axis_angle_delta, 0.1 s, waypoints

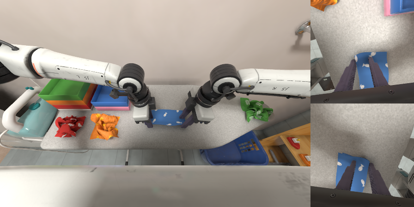R 351 -129 904, 0 19 -98, -100 0 0, 36. L 352 24 902, 0 -14 -99, 100 0 0, 35. Base. Head 0 55. Camera 142 0 1344, 57 0 -82, 0 -100 0

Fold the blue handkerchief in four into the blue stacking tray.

right position: 0.0 0.0 0.6; rotation: -0.06 -0.85 -0.53 0.4
left position: 0.0 0.0 0.6; rotation: 0.07 0.99 -0.10 0.1
base: 0.0 0.0 0.0
head: -0.1 -0.1
